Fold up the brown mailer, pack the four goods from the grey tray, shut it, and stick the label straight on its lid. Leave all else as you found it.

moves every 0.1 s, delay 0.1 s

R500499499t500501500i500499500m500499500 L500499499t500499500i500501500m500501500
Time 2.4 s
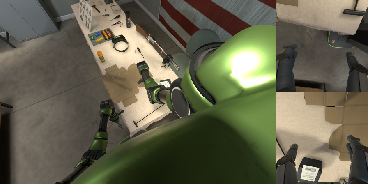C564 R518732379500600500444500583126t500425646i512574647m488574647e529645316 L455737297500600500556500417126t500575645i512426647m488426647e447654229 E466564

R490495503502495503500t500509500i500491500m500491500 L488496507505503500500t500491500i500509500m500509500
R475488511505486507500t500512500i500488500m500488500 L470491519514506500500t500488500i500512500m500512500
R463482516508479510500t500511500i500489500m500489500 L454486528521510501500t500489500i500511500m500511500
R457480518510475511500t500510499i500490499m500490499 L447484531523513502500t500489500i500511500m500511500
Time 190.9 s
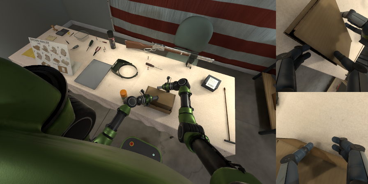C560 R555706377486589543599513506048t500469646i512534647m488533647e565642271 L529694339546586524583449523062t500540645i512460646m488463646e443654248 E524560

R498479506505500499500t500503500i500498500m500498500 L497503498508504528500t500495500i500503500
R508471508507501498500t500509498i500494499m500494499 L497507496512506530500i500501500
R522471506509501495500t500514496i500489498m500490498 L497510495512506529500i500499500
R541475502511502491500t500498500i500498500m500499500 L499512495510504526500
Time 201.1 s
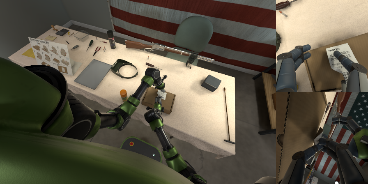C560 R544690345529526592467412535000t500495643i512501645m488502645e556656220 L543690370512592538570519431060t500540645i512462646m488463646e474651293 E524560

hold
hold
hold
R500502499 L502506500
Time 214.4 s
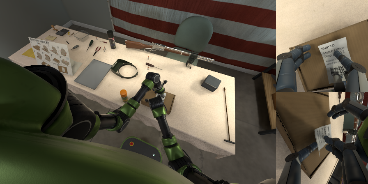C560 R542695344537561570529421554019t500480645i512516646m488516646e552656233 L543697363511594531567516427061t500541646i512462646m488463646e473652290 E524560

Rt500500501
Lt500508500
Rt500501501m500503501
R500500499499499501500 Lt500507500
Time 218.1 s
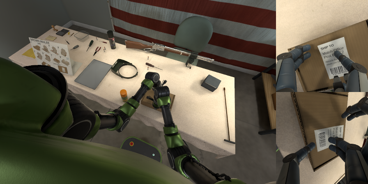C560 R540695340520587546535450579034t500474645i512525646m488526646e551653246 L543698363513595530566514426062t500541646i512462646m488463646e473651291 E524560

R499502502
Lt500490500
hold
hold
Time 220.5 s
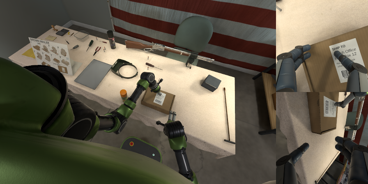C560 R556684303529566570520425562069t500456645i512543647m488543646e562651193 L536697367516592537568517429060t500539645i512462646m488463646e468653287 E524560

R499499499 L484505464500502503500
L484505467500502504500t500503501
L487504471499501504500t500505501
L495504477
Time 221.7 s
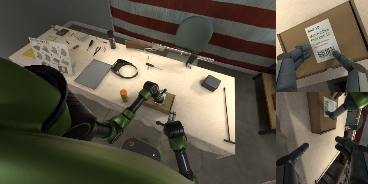C560 R556684303529566570520425562069t500456645i512543647m488543646e562651193 L542698346517593534564516425058t500537645i512462646m488463646e464655277 E524560

L508504533504495502500t500508501
L506505533504496503500
L506506527504497503500t500500501
L504502520504498502500t500497501
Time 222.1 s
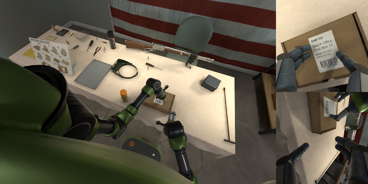C560 R556684303529565570520424562069t500456645i512543647m488543646e562651193 L546697355515592536567518427068t500547645i512462646m488463646e469654284 E524560

L502496515504497501500t500495501
L496487509503496499500t500493501
L490477501501496498500t500493501
L477468491499495497500t500495500
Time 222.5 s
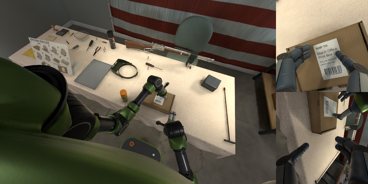C560 R555684303529566570521425562069t500456645i512543647m488543646e562651193 L546696360514591538568519430064t500544646i512462646m488463646e471653286 E524560

R499499498500500500500 L465466482498495497500
L452467475497494498500t500499499
L447471473496494499500
L453477476497494500500
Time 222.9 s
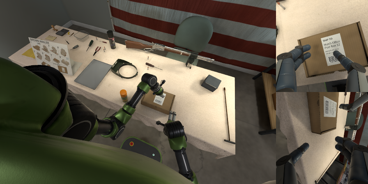C560 R555684303529566570521425563069t500456645i512543647m488543646e562651193 L536685355515591538573515433059t500539646i512462646m488463646e465655280 E524560

L465484481498495500500
L480492488
L491496495499499501500
L497499498
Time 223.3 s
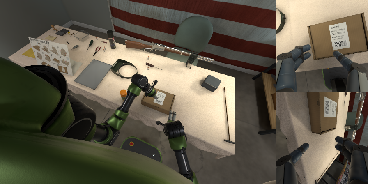C560 R556684303529566570521425563069t500456645i512543647m488543646e562651193 L523679349513592536577513437060t500539645i512462646m488463646e458656272 E524560

hold
hold
hold
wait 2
R500499498
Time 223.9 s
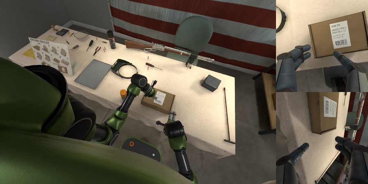C560 R556684303529566570521425563069t500456645i512543647m488543646e562651193 L522679348512593535577513437060t500539645i512462646m488463646e458656272 E524560

hold
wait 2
L494497494507503489500t500505500i500495500m500494500
L489494490514506478500t500513500i500486500m500486500
L485492485519506473500t500514500i500485500m500485500
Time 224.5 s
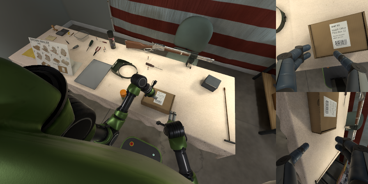C560 R556684303529566570521425563069t500456645i512543647m488543646e562651192 L522678348515592537576512437061t500540645i512462646m488462646e457656271 E524560

R498499498 L484489484520504474500
L485488484520501477500i500495500m500495500
L486489486518498480500
L489491489514496485500
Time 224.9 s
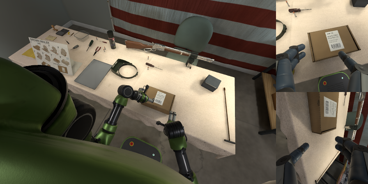C560 R556684303529566570521425563069t500456645i512543647m488543646e562651193 L518675344544573553575503434089t500553646i512447647m488448646e447654249 E524560

L492494492510496491500
L495496495506497495500
hold
hold
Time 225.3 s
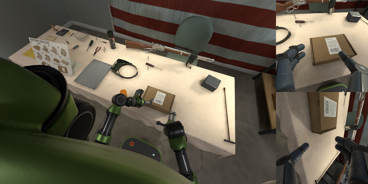C560 R556684303529566570521425563069t500456645i512543647m488543646e562651193 L515672341550558564578502437090t500554646i512447647m488447647e443650236 E524560

hold
hold
hold
hold
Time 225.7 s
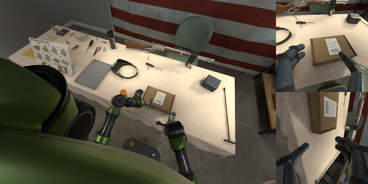C560 R556684303529566570521425563069t500456645i512543647m488543646e562651193 L515672341550557565578501438090t500554646i512447647m488447647e443650235 E524560

hold
hold
hold
L500500500
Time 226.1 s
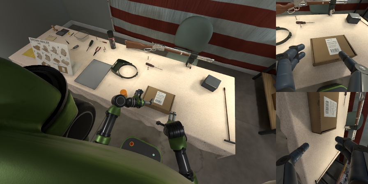C560 R556684303529566570521425563069t500456645i512543647m488543646e562651193 L515672341550557565578501438090t500554646i512447647m488447647e443650235 E524560

done
